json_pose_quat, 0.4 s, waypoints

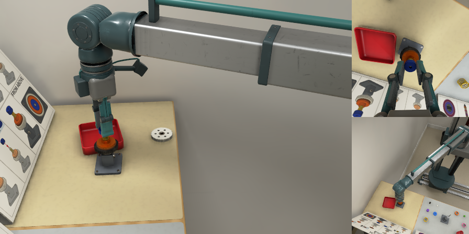R 855 -359 111, 0 0 -100, -42 91 0, 25. Camera 733 430 634, -4 -84 -54, -100 5 -1
{"arm": {"position": [0.855, -0.359, 0.111], "rotation": [0.000, -0.215, 0.977, 0.000], "gripper": 0.025}}

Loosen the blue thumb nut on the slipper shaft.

{"arm": {"position": [0.855, -0.359, 0.112], "rotation": [0.000, -0.693, 0.721, 0.001], "gripper": 0.000}}
